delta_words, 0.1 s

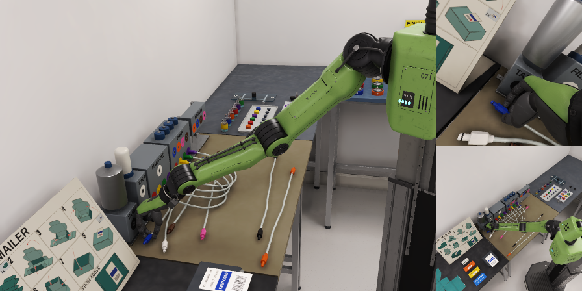R -256 843 1166, -8 100 -5, -96 -7 28, 9, tips 15 33 125, 24 60 126, 6 54 124, -10 41 66. Base. Camera 1720, -3 43 90, 100 6 0

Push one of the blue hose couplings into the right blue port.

R left 3 down 4 near 3 tipright 1 close 9t500511497i499494499m500496500r500500498 B500500500
